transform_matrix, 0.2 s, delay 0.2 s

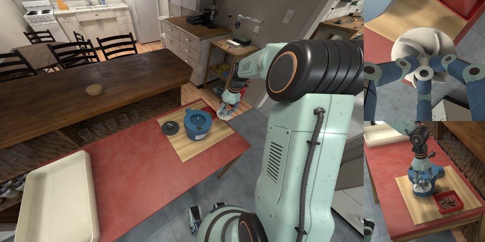R 517 -121 203, 1 0 -100, 41 -91 0, 15, tips 0 -16 145, 13 7 146, -14 8 146. Base. Camera 48 200 731, 62 -8 -78, -13 -99 0
matrix: 0.910 0.415 0.005 0.517 0.415 -0.910 0.004 -0.121 0.007 -0.002 -1.000 0.203; gripper: 0.015; thumb: 0.000 -0.016 0.145; index: 0.013 0.007 0.146; middle: -0.014 0.008 0.146
base: 0.000 0.000 0.000

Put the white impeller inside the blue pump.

matrix: 0.831 0.557 0.005 0.511 0.557 -0.831 0.003 -0.037 0.006 0.000 -1.000 0.236; gripper: 0.000; thumb: 0.000 -0.001 0.138; index: -0.008 -0.004 0.133; middle: 0.006 -0.003 0.133
